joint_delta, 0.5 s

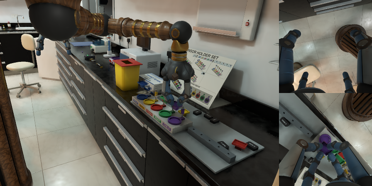R joints -26 84 94 131 99 90 19, 441 -497 145, 3 -3 -100, 56 83 -1, 30, tips 0 -25 176, 21 -1 178, 0 25 177, -20 -2 177. L joints 66 105 -87 131 -77 83 -25, 507 268 263, 0 0 -100, 0 -100 0, 195, tips 0 110 179, 110 0 179, 0 -110 179, -110 0 179. Torso joints 378. Base. Camera -336 -697 506, 83 40 -39, 45 -89 4

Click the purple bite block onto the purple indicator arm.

R505506497500497504496485t500505498i488501493m500489495r510502494 L501501501500501501500500 T499 B500500500
